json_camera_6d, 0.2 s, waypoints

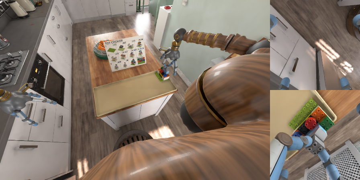R 316 -238 873, 0 53 85, 93 -32 20, 24, tips 0 -22 178, 116 0 177, 0 23 179, -116 0 177. L -684 132 626, 0 53 85, 91 -35 22, 195, tips 0 110 179, 110 0 179, 0 -110 179, -110 0 179. Camera 766, 0 -52 -85
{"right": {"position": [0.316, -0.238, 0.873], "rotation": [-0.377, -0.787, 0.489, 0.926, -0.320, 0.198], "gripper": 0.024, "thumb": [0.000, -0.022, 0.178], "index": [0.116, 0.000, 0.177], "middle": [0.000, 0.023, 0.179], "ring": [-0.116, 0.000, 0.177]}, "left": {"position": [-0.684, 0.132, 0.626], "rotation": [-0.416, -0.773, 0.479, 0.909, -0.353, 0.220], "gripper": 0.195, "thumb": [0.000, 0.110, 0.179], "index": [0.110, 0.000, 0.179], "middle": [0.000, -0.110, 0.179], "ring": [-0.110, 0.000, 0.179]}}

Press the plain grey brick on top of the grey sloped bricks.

{"right": {"position": [0.316, -0.236, 0.876], "rotation": [-0.376, -0.792, 0.481, 0.926, -0.317, 0.203], "gripper": 0.010, "thumb": [0.000, 0.007, 0.160], "index": [0.116, 0.000, 0.177], "middle": [0.000, -0.019, 0.149], "ring": [-0.117, 0.000, 0.177]}, "left": {"position": [-0.684, 0.132, 0.626], "rotation": [-0.416, -0.773, 0.478, 0.909, -0.353, 0.220], "gripper": 0.195, "thumb": [0.000, 0.110, 0.179], "index": [0.110, 0.000, 0.179], "middle": [0.000, -0.110, 0.179], "ring": [-0.110, 0.000, 0.179]}}
